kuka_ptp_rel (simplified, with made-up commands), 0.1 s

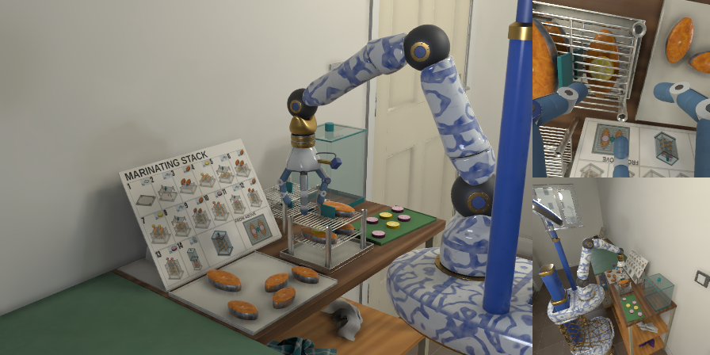R joints -26 16 -14 107 4 58 -58, 462 100 159, -1 -1 -100, 36 93 -2, 77, tips 0 -47 146, 40 23 146, -40 23 146. Torso joints 501. Base. Camera -463 1278 704, 63 -71 -30, -75 -66 -1

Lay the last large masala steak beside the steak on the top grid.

PTP_REL {A1 -2.01, A2 2.50, A3 0.32, A4 -2.11, A5 0.46, A6 -0.11, A7 6.15}
